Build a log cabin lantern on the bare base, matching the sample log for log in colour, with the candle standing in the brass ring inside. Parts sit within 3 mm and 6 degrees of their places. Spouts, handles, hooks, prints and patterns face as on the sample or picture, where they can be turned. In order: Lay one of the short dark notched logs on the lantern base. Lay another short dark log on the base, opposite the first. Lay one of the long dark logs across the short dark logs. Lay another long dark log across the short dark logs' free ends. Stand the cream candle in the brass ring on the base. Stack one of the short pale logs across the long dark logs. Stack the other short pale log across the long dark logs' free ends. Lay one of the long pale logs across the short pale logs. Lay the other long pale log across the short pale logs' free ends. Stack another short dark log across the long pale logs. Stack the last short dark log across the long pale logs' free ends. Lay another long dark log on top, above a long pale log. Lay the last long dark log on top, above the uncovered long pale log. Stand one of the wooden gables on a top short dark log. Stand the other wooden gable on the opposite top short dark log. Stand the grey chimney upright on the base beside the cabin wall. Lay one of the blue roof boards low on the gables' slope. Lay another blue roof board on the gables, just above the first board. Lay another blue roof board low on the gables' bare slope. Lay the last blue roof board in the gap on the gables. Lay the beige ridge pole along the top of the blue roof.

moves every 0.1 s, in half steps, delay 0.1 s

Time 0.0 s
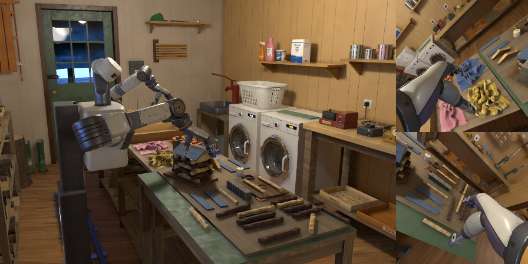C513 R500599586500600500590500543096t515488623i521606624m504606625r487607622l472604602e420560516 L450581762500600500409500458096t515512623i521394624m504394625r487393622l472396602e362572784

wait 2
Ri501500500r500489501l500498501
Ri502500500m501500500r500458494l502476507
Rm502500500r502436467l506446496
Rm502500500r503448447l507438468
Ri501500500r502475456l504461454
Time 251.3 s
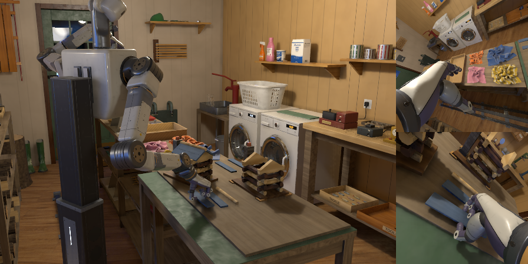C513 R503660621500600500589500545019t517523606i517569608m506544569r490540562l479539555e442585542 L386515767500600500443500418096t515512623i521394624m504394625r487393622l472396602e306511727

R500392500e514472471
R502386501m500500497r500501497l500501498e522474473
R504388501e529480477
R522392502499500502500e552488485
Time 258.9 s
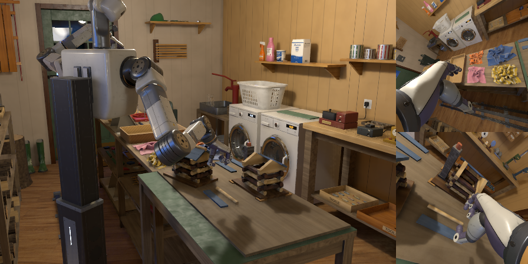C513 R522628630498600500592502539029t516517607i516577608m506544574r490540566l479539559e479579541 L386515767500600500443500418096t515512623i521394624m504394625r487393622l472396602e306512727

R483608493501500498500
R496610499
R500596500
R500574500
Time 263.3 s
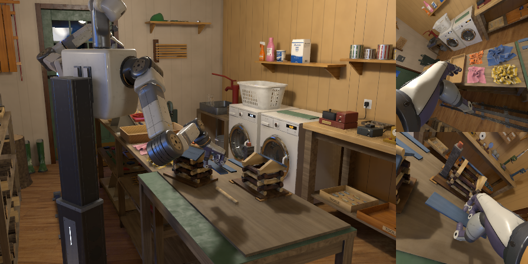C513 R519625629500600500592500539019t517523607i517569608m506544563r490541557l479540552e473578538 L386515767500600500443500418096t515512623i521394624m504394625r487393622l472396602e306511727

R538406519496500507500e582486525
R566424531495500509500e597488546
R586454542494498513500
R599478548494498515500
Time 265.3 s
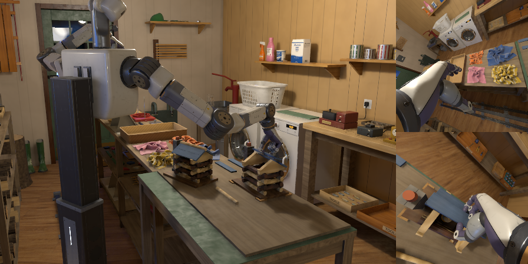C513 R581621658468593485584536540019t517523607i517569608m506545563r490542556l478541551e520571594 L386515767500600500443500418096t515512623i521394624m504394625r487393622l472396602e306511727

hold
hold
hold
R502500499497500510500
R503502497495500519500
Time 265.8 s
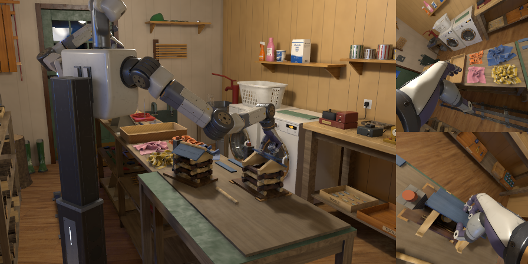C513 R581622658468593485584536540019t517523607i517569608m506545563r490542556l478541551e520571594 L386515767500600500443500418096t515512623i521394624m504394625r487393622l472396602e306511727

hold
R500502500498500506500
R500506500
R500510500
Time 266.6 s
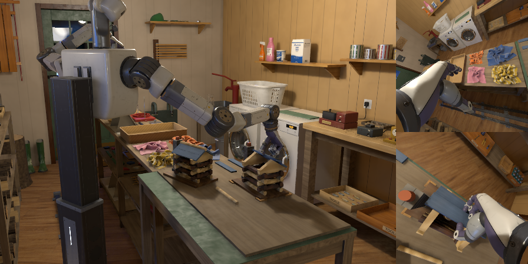C513 R581623658460590483581544539019t517523607i517569608m506545563r490542556l478541551e521569599 L386515767500600500443500418096t515512623i521394624m504394625r487393622l472396602e306511727

hold
hold
hold
hold
Rt499504499i501494498r500501499l500501500
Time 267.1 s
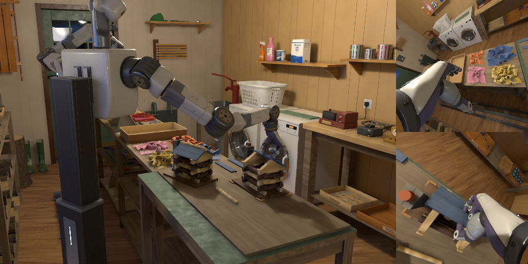C513 R581624658460590483581544539019t517523607i517569608m506545563r490542556l478541551e521569599 L386515767500600500443500418096t515512623i521394624m504394625r487393622l472396602e306511727

Rt500501499i501498499r500501500
Rt500499500i500501500r500499500l500499500
Rt500496500i500503500r500499500l500499500
Rt499494501i499505500
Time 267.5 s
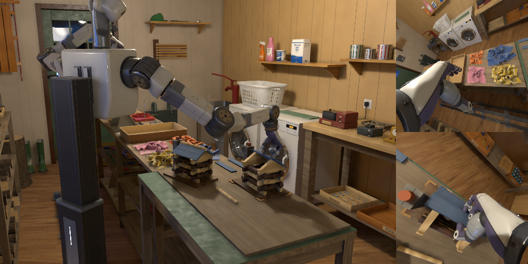C513 R581624658460590483581544539020t517522607i517570608m506545563r490542556l478541551e521569599 L386515767500600500443500418096t515512623i521394624m504394625r487393622l472396602e306511727

Rt499494500i499507499m500499505r500500503l500500503
Rt499497500m500499506r500499504l501499503
Ri499503500m500500507r500499508l501499506
Rm500500506
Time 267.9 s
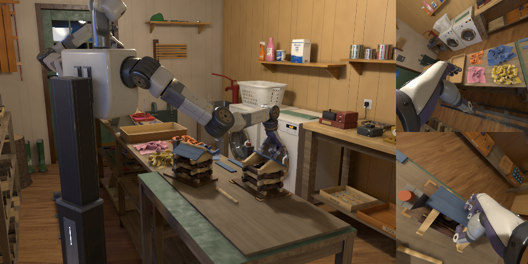C513 R581624658460590483581544539029t516516607i516577607m506544568r490541559l478540554e521569599 L386515767500600500443500418096t515512623i521394624m504394625r487393622l472396602e306511727

Rm500500505l500499504
Rr500500502l500500502
Rm500500502r500500502
R500496500l501500501
R501482498t500501500
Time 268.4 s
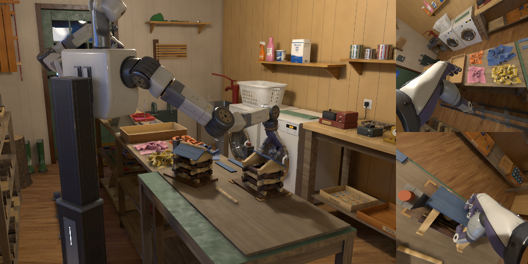C513 R581624658460590483581544539029t516516607i516577608m506544573r490540565l478539559e521569599 L386515767500600500443500418096t515512623i521394624m504394625r487393622l472396602e306511727

R499462496
R498438485503496497500
R493420471505492495500
R489410456506490493500
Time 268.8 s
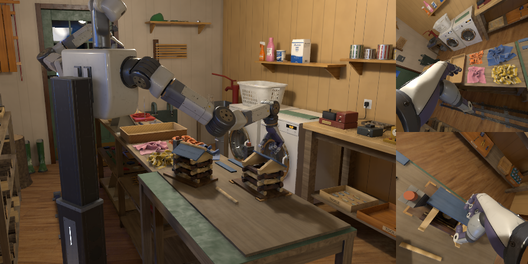C513 R581617657461590483581543540028t516517607i516577608m506544574r490540566l479539559e522568596 L386515767500600500443500418096t515512623i521394624m504394625r487393622l472396602e306511727

R486408444507488491500
R486406438509484490500
R485406436509484490500
R483406435509484490500
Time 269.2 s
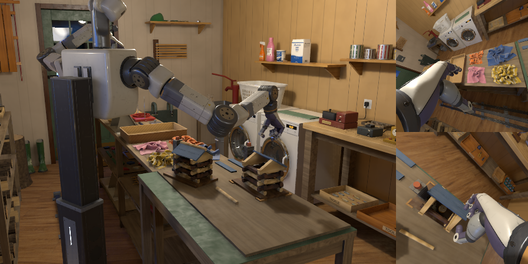C513 R578598646468594485580535549028t516517607i516577608m506544574r490540566l479539559e523564580 L386515767500600500443500418096t515512623i521394624m504394625r487393622l472396602e306511727

R482406439509484490500
R475404449509482490500
R468402460509482490500
R457400476510484488500
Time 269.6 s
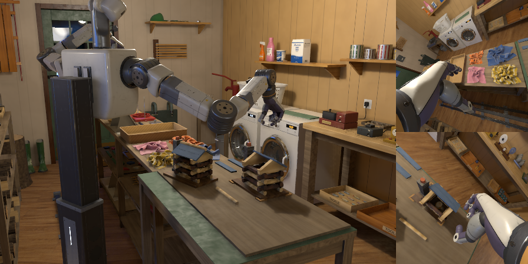C513 R575578634477597488576525560028t516517607i516577608m506544574r490540566l479539559e522556564 L386515767500600500443500418096t515512623i521394624m504394625r487393622l472396602e306511727

R449402490510484488500
R443406505507484490500
R440406515507484490500
R437406518509484490500e513452489
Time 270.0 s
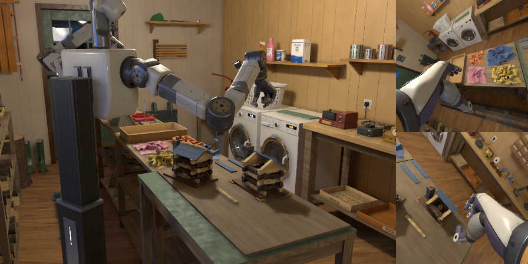C513 R565558631488599492570514570028t516517607i516577608m506544574r490540566l479539559e521553559 L386515767500600500443500418096t515512623i521394624m504394625r487393622l472396602e306511727

R437408518509484490500e513442483
R441416517507484491500
R446422516508486492500
R457440513505490495500
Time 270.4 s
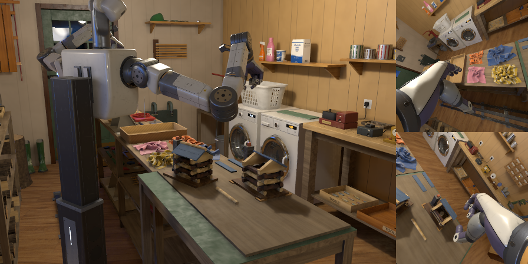C513 R554541635495600496563506578028t516517607i516577608m506544574r490540566l479539559e523543557 L386515767500600500443500418096t515512623i521394624m504394625r487393622l472396602e306511727

R470458510505492497500
R486478506502496499500
hold
hold
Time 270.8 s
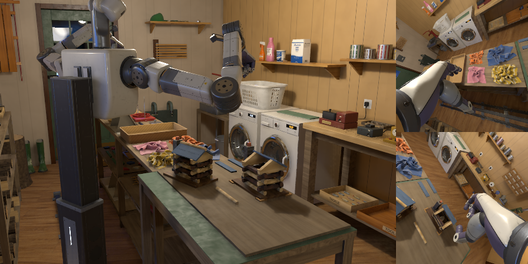C513 R546530637500600500557500582028t516517607i516577608m506544574r490540566l479539559e525536556 L386515767500600500443500418096t515512623i521394624m504394625r487393622l472396602e306511727

hold
R500500500
hold
Li499500500m500507500r500502500
Li497500500m500533494r500520501l501508504
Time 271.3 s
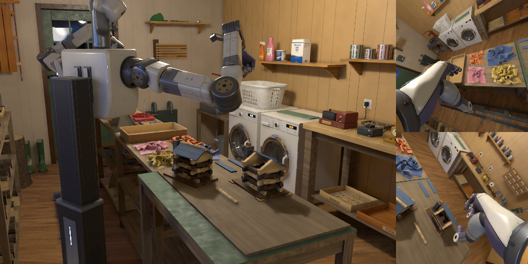C513 R546530637500600500557500582028t516517607i516577608m506544574r490540566l479539559e525536556 L386515767500600500443500418096t515512623i521394624m504394625r487393622l472396602e306511727

Li495500500m501556473r501552487l503537506
Li495500500m502552457r502563458l507561486
Lm502529460r502543447l507555457
Lr502515460l504527453
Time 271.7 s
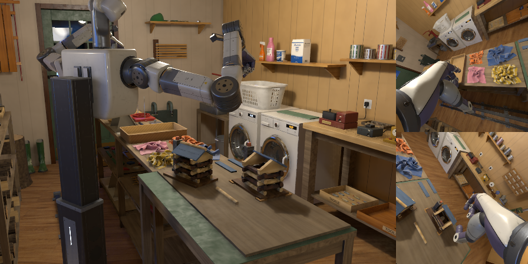C513 R546530637500600500557500582028t516517607i516577608m506544574r490540566l479539559e525536556 L386515767500600500443500418073t515512623i516395624m505453592r489455596l476447601e306511727

Lm501502491r501502486l501504471
Lm500500494r500500498l500500493
Lm500500496r500500497l500500497
Lr500500498l500500498
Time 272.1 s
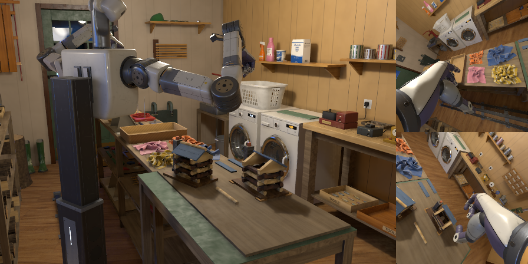C513 R546530637500600500557500582028t516517607i516577608m506544574r490540566l479539559e525536556 L386515767500600500443500418072t515512623i515395624m506456576r490460570l479462562e306511727

Lr500500498
Lr500500498
B500501498
B501502493
B502503485
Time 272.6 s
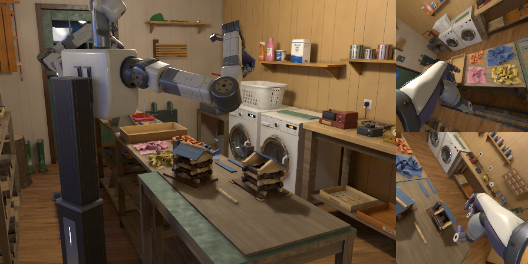C513 R546530637500600500558500582028t516517607i516577608m506544574r490540566l479539559e525536556 L387515767500600500442500418072t515512623i515395624m506456575r490460566l479461560e306511727

B502504477
B503506470
B504507463
B505509457
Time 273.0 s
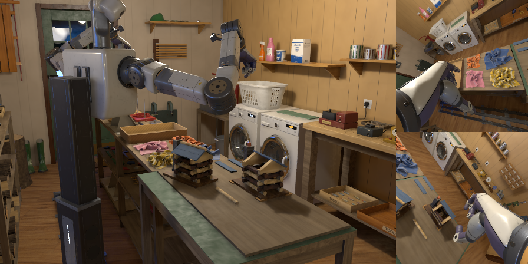C513 R546530627500600500564500577028t516517607i516577608m506544574r490540566l479539559e520536549 L398515770500600500436500423072t515512623i515395624m506456575r490460566l479461560e312511734

B505511450
B505513444
B505514439
B505516435
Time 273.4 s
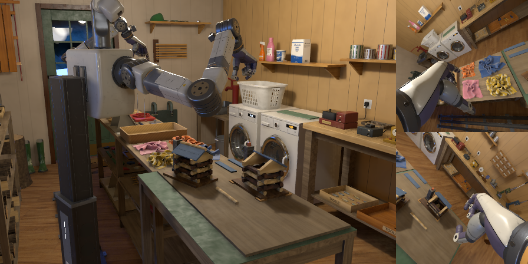C513 R544530608500600500575500566028t516517607i516577608m506544574r490540566l479539559e506536536 L419515772500600500425500434072t515512623i515395624m506456575r490460566l479461560e329511750

B505518430
B504520426
B503521422
B502522420
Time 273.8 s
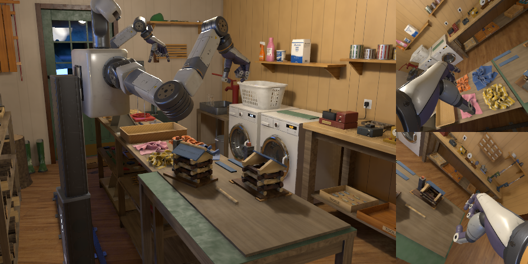C513 R534530583500600500588500548028t516517607i516577608m506544574r490540566l479539559e482536521 L448515770500600500412500452072t515512623i515395624m506456575r490460566l479461560e354511768

B501523418
B500523418
B498523418
B496523417
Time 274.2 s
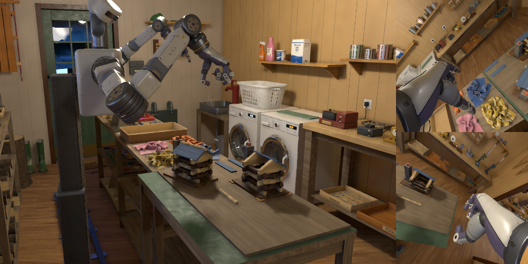C513 R513530558500600501597500525028t516517607i516577608m506544574r490540566l479539559e449536511 L477515760500600500403500475072t515512623i515395624m506456575r490460566l479461560e385511781

B495522419
B494521421
B492520423
B492519424
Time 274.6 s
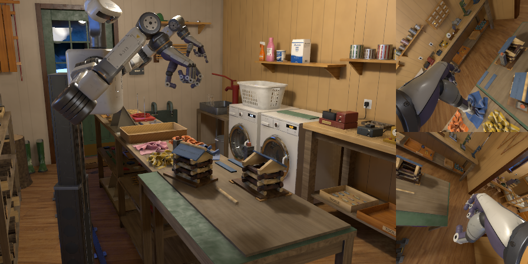C513 R485530537500600501600500500028t516517607i516577608m506544574r490540566l479539559e411536508 L500515743500600500400500500072t515512623i515395624m506456575r490460566l479461560e417511785

B492517429
B491515434
B491513438
B492511443
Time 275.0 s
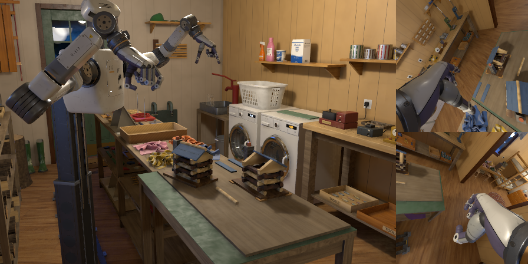C513 R456530525500600501598500479028t516517607i516577608m506544574r490540566l479539559e376536512 L514515722500600500402500521072t515512623i515395624m506456575r490460566l479461560e443511782

B493510448
B493508455
B493506461
B495505469
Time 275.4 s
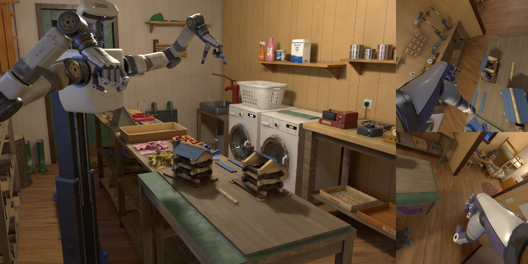C513 R433530519500600500593500464028t516517607i516577608m506544574r490540566l479539559e351536519 L520515705500600500407500536072t515512623i515395624m506456575r490460566l479461560e460511774

B496504475
B497503482
B499502490
hold
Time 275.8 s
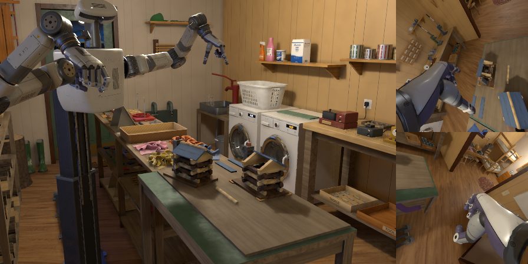C513 R422530518500600500591500458028t516517607i516577608m506544574r490540566l479539559e339536524 L522514697500600500409500542072t515512623i515395624m506456575r490460566l479461560e468511770

hold
hold
hold
hold
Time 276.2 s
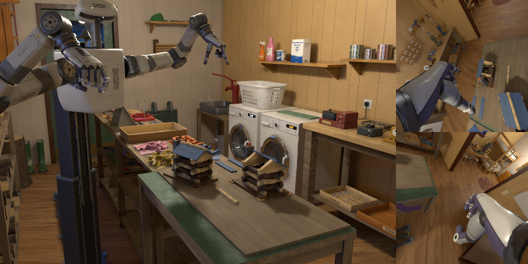C513 R422530517500600500591500458028t516517607i516577608m506544574r490540566l479539559e338536524 L522515697500600500409500542072t515512623i515395624m506456575r490460566l479461560e468511769

hold
hold
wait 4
L501500498
L500502494496500501500
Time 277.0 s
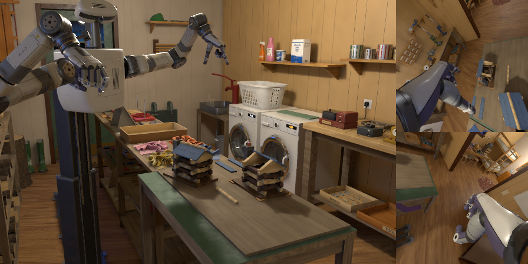C513 R422530517500600500591500458028t516517607i516577608m506544574r490540566l479539559e338536524 L522515697500600500409500542072t515512623i515395624m506456575r490460566l479461560e468511769

L498502485491498504500
L498504477485498508500
L496504468478498511500
L494504461474496511500
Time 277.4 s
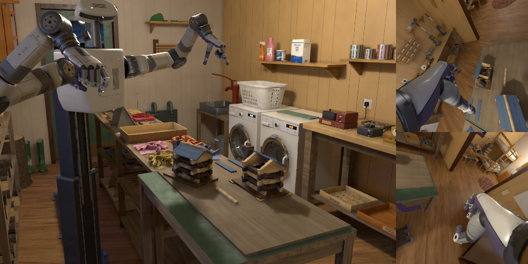C513 R422530517500600500591500458028t516517607i516577608m506544574r490540566l479539559e338536524 L522515694497600494409500541072t515512623i515395624m506456575r490460566l479461560e469512769

L492502454469494516500e504514499
L488500447463492521500e507518496
L487498442458492526500e507520496
R502500501 L486494438454490531500
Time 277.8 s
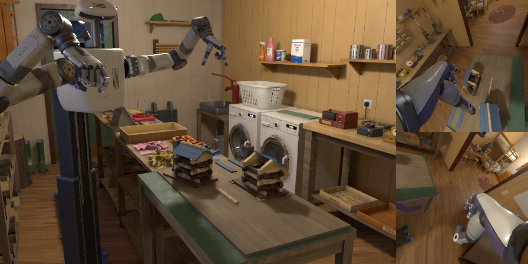C513 R422530517500600500591500458028t516517607i516577608m506544574r490540566l479539559e338536524 L520515684487595472407498538072t515512623i515395624m506456575r490460566l479461560e470514768

L485488436451488536500
L485480436445484543500e505518497
L485472440441484548500e504526499
L489466443438482558500e502526499
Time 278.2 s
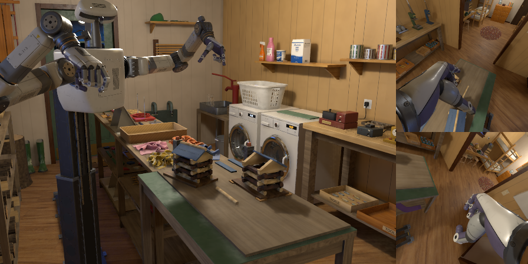C513 R422530517500600500591500458028t516517607i516577608m506544574r490540566l479539559e338536524 L516512669469574440406487532072t515512623i515395624m506456575r490460566l479461560e471517768

Re500498500 L495458451436480565500e503528497
L503450459434480573500e501530498
L514446471434480579500e501532496
L528444483432480589500e498534499
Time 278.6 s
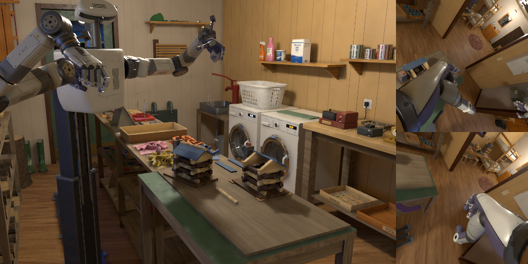C513 R422529517500600500591500458028t516517607i516577608m506544574r490540566l479539559e338535524 L514502658457522412414460532072t515512623i515395624m506456574r490460566l479461560e471523767

L542446499430480597500e496538499
L556452515428480603500e494536500
L565456528427482606500e491536502
L567464535426488608500e495538496
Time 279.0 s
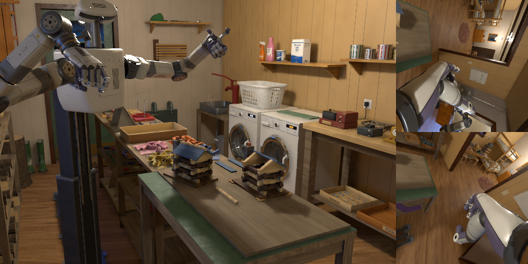C513 R422530517500600500591500458028t516517607i516577608m506544574r490540566l479539559e338535524 L523488657480454414447431549072t515512623i515395624m506456574r490460566l479461560e471531767

L565474541425494606500e495540495
L566488545423498605500e493542496
L565500551420502602500e494542492
L564514555418506600500e491544493
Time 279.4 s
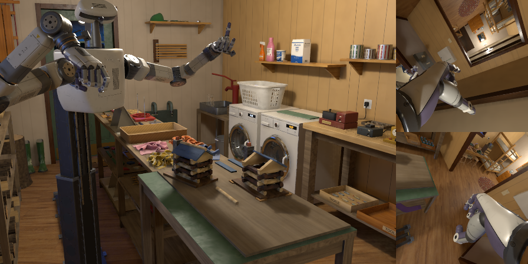C513 R422530518500600500591500458028t516517607i516577608m506544574r490540566l479539559e338536524 L539481667536421450495445583072t515512623i515395624m506456574r490460566l479461560e470539766

L560530560416508599500e487544496
L557546565415508599500e485546494
L554562569411508596500e480546497
L547574569408506591500e478546496
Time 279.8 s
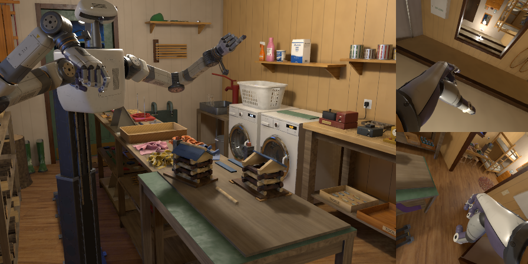C513 R422530517500600500591500458028t516517607i516577608m506544574r490540566l479539559e338535524 L554487681585448489518508598072t515512623i515395624m506456574r490460566l479461560e467547765

L540580567406502584500e475542499
L531590567407500582500e473540499
L523598567405496580500e471540500
L516608569403488579500e471538500
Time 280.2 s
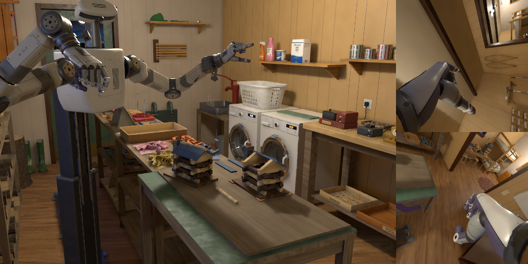C513 R422530517500600500591500458028t516517607i516577608m506544574r490540566l479539559e338536524 L563506695600507501494572569072t515512623i515395624m506456574r490460566l479461560e462556765

L510614567410480577500e475530499
L504610559428474571500e484522498
L496604545448472567500e493514494
L489596532465474561500e500508494
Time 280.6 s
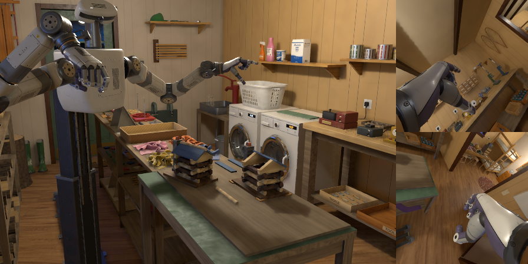C513 R422530518500600500591500458028t516517607i516577608m506544574r490540566l479539559e338536524 L565531709582556492445583513072t515512623i515395624m506456574r490460566l479461560e456562765

L481590524478478558500e504504495
L473592524484480558500e504504495
L464596532491480556500e497506497
L458606548495478555500e485512502
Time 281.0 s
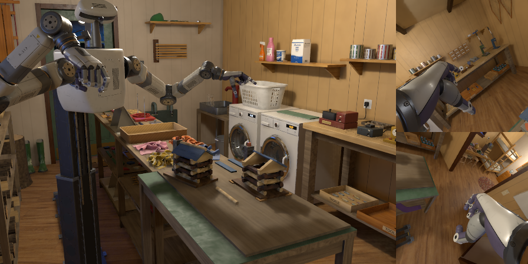C513 R422530517500600500591500458028t516517607i516577608m506544574r490540566l479539559e338536524 L560552714554584489416552487072t515512623i515395624m506456574r490460566l479461560e456564764

L451614563498476551500e476516506
L452606570502476544500e471516508
L457586567505478533500e471514508
L461570560507480527500e473510509
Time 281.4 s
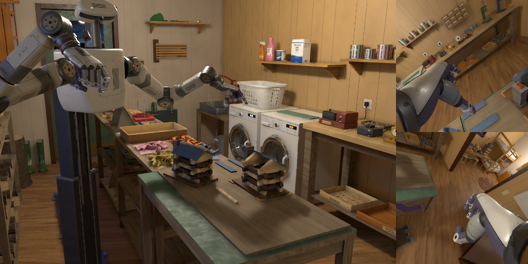C513 R422530518500600500591500458028t516517607i516577608m506544574r490540566l479539559e338536524 L549575726523597493406520471072t515512623i515395624m506456574r490460566l479461560e451567765

L463560552506484522500e475508508
L467548543505486520500
L471540538504488516500
L477530529503492511500
